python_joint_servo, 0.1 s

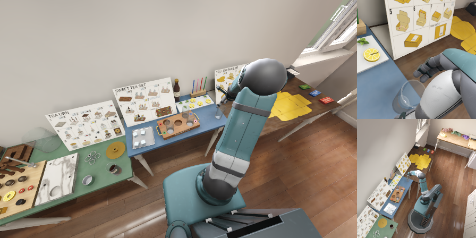R joints 34 29 109 12 30, 541 -292 167, 13 28 -95, 51 -84 -17, 74, tips 15 2 124, 21 91 126, 4 91 125. Torso joints 674. Base. Head -13 53. Camera 12 155 798, 59 -14 -80, -23 -97 0
arm.servo_j([0.599, 0.502, 1.897, 0.215, 0.531])
arm.gripper.move(0.074)
arm.move_thumb(0.015, 0.002, 0.124)
arm.move_index(0.021, 0.091, 0.126)
arm.move_middle(0.004, 0.091, 0.125)
torso.move(0.674)
base.move(0.000, 0.000, 0.000)
head.move(-0.232, 0.920)

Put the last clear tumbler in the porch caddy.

arm.servo_j([0.630, 0.564, 1.856, 0.194, 0.527])
arm.move_thumb(0.015, 0.003, 0.124)
arm.move_middle(0.004, 0.092, 0.125)
